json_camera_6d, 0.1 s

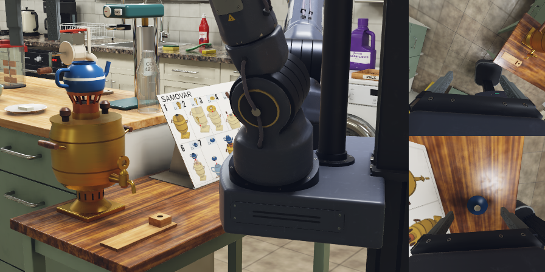R 223 64 1903, 0 97 23, 77 15 -63, 110. L -288 -172 1047, 0 97 23, 27 -22 94, 110. Base. Camera 1289, 0 -97 -23
{"right": {"position": [0.223, 0.064, 1.903], "rotation": [0.643, -0.177, 0.745, 0.766, 0.152, -0.625], "gripper": 0.110}, "left": {"position": [-0.288, -0.172, 1.047], "rotation": [-0.962, -0.059, 0.265, 0.272, -0.223, 0.936], "gripper": 0.110}, "base": [0.000, 0.000, 0.000]}

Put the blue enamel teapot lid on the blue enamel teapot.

{"right": {"position": [0.224, 0.073, 1.905], "rotation": [0.643, -0.177, 0.745, 0.766, 0.152, -0.625], "gripper": 0.070}, "left": {"position": [-0.288, -0.172, 1.047], "rotation": [-0.962, -0.060, 0.265, 0.272, -0.224, 0.936], "gripper": 0.110}, "base": [0.000, 0.000, 0.000]}
